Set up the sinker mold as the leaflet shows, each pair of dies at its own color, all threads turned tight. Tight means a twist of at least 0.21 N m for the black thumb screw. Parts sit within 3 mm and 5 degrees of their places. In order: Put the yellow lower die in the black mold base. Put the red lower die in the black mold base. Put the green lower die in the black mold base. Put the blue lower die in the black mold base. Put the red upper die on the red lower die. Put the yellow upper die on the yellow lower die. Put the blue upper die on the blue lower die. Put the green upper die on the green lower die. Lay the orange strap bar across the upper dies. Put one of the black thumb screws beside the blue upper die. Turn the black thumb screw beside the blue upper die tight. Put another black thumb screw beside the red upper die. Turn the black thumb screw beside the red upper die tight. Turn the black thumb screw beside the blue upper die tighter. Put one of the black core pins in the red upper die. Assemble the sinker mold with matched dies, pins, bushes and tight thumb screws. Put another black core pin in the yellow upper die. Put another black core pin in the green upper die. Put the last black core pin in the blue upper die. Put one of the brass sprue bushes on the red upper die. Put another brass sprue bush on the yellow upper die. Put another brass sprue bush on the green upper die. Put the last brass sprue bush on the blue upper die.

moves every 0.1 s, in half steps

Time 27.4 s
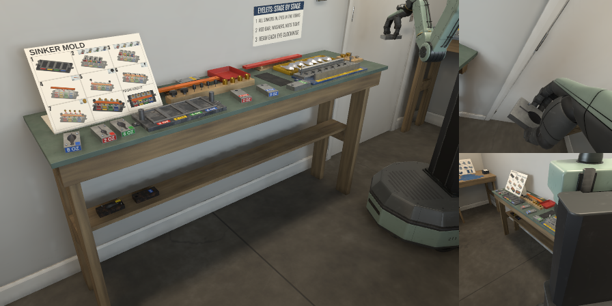C529 R743612802499600502481498598044t520524649i530587650m508587650r487552567e757614710

R583488504499556498500
R583488504499556498500
R583488504498554496500
R583488504498554496500
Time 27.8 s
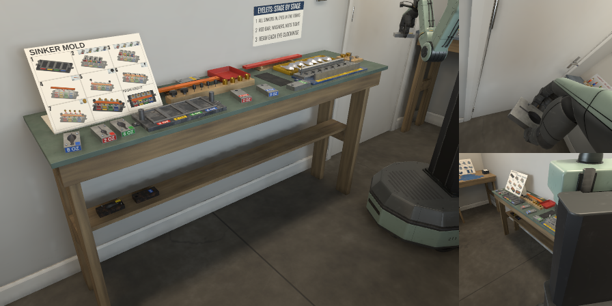C529 R762609802499600501524499597044t520524649i530587650m508587650r487552567e759614711

R583488504499556498500
R583488504499556498500
R583488504498554496500
R576488503498550496500
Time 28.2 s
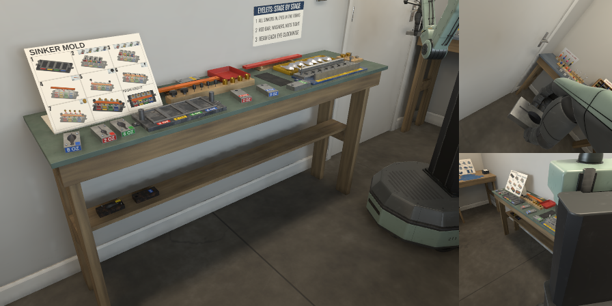C529 R780607803500600501562499578044t520524649i530587650m508587650r487552567e762611716

R561490503499542498500
R546492504499532498500
R529498502498520496500
R514500502499508498500
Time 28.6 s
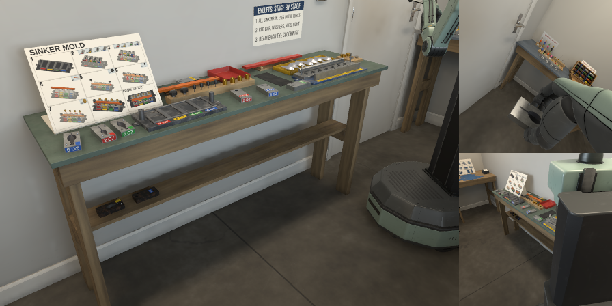C529 R791606803501600501580499560044t520524649i530587650m508587650r487552567e763609720

hold
R500498500499500498500
Rt502535490i499481495m499482494
hold
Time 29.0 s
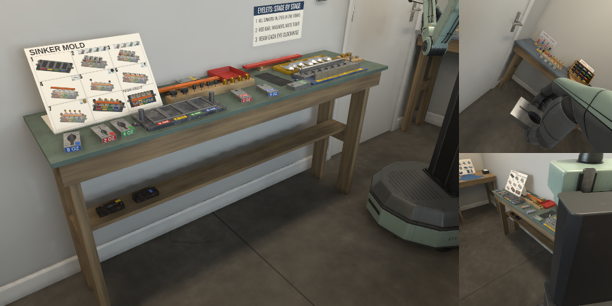C529 R792606803501600501581498559044t520524649i530587650m508587650r487552567e764609720

B500500502
B500500509
B500500519
B500500530
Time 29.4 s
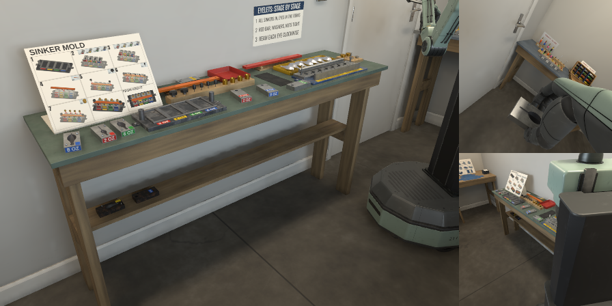C529 R790606804501600501580498561044t519524649i531587650m508587650r487552567e762609720

R497498499 B500500540
B500500548
B500500554
B500500558
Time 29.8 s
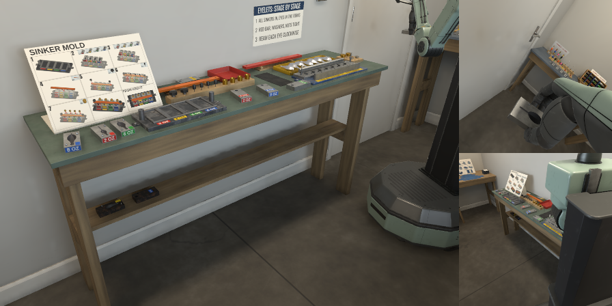C529 R769606804501600501569498572044t519524649i531587650m508587650r487552567e756609717

B500500560
R497498499 B500500561
B500500559
B500500556
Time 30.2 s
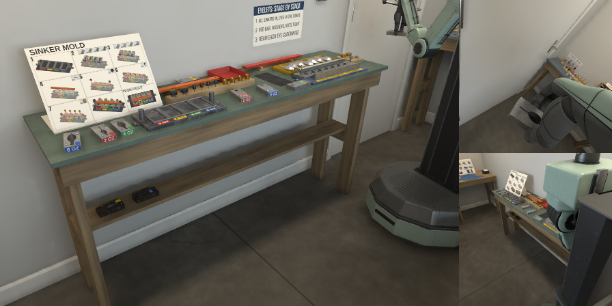C529 R745606799501600501555498584044t519524649i531587650m508587650r487552567e748609711

B500500551
R503498501 B500500544
B500500535
B500500525
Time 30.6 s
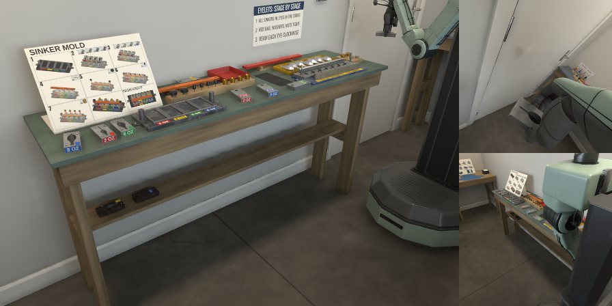C529 R728606794501600501543498590044t519524649i531587650m508587650r487552567e743609707

B500500515
R503496501
B503500500
R502498499 B507500499
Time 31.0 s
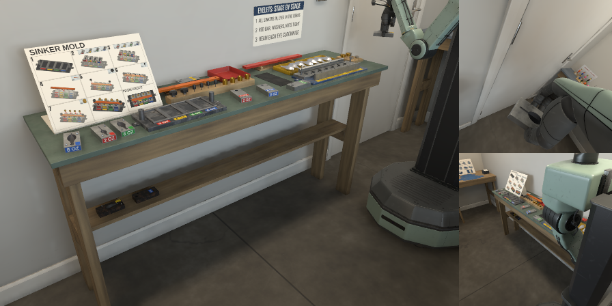C529 R725606792501600501540498592044t519524649i531587650m508587650r487552567e742609706

B510500499
B514500500
B518500500
B522500500
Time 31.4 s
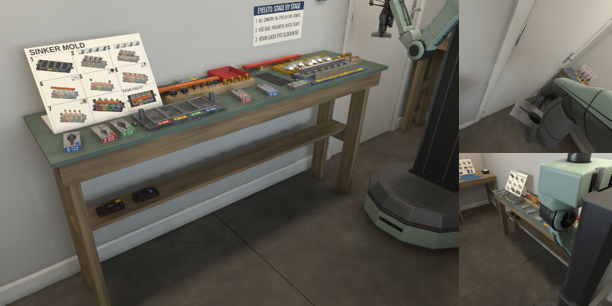C529 R720606789501600501540498592044t519524649i531587650m508587650r487552567e737609702

B526500500
B530500500
B533500500
B536500500
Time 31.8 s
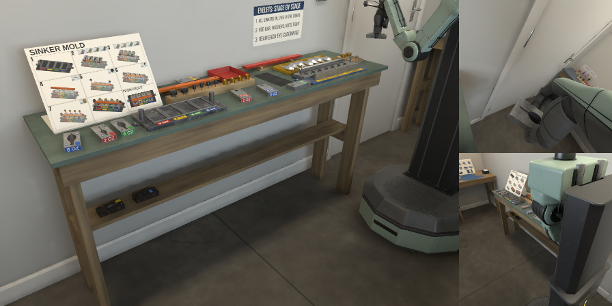C529 R709606781501600501540498592044t519524649i531587650m508587650r487552567e727609695

B539500500
B542500500
Rt504536489 B546500500
B549500500
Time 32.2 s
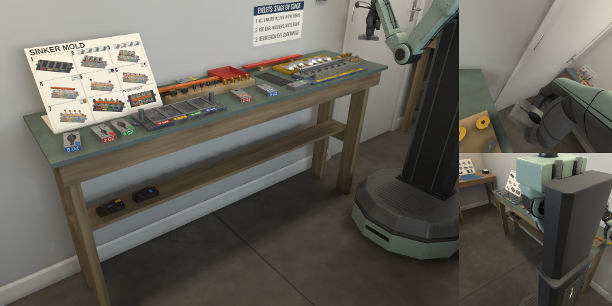C529 R694606770501600501540499592044t519524649i531587650m508587650r487552567e711609683

B551500500
B553500501
B555500501
B558500500
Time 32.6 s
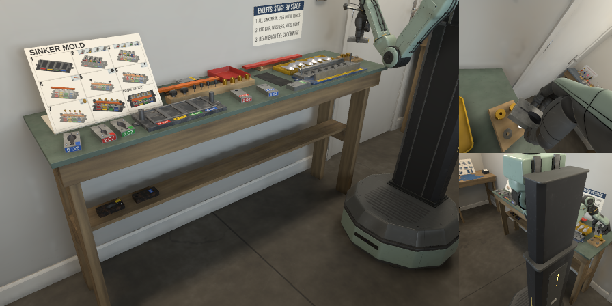C529 R675606756501600501540498592044t519524649i531587650m508587650r487552567e692609669

B560500500
B561500500
B562500500
B564500500
